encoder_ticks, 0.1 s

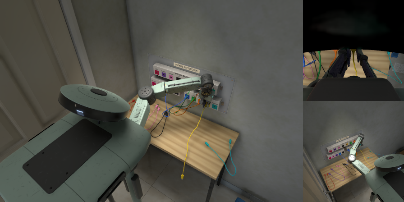R joints -25 104 80 81 -87 -94 -56, 839 -155 203, 28 3 -96, 0 -100 -3, 15. Torso joints 588. Base. Camera -166 -499 1123, 59 48 -65, 59 -81 -6
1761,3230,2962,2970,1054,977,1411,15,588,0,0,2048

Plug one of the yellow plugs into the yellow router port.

1760,3228,2964,2968,1066,989,1414,0,588,0,0,2048
